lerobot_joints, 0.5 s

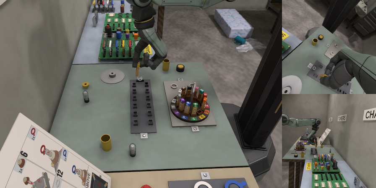R joints -33 25 73 9 -108 -153, 527 294 105, 41 10 -91, -90 -9 -42, 0, tips 27 28 150, 27 50 139, 7 43 87, -13 42 77. Torso joints 769. Camera 454 967 572, 9 -74 -66, -99 -12 1
{"j1.pos": -33.1, "j2.pos": 25.5, "j3.pos": 73.0, "j4.pos": 8.5, "j5.pos": -108.2, "j6.pos": -152.6, "grip.pos": 0, "thumb_x.pos": 26.7, "thumb_y.pos": 28.4, "thumb_z.pos": 150.3, "index_x.pos": 27.1, "index_y.pos": 50.2, "index_z.pos": 139.0, "middle_x.pos": 6.9, "middle_y.pos": 43.0, "middle_z.pos": 87.0, "ring_x.pos": -13.2, "ring_y.pos": 41.6, "ring_z.pos": 76.7, "t1.pos": 768.6}

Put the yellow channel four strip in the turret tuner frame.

{"j1.pos": -46.0, "j2.pos": 17.2, "j3.pos": 95.4, "j4.pos": 0.6, "j5.pos": -110.1, "j6.pos": -126.3, "grip.pos": 0, "thumb_x.pos": 27.0, "thumb_y.pos": 35.6, "thumb_z.pos": 149.2, "index_x.pos": 26.0, "index_y.pos": 44.4, "index_z.pos": 135.1, "middle_x.pos": 6.8, "middle_y.pos": 43.5, "middle_z.pos": 86.8, "ring_x.pos": -13.2, "ring_y.pos": 41.2, "ring_z.pos": 76.7, "t1.pos": 768.6}
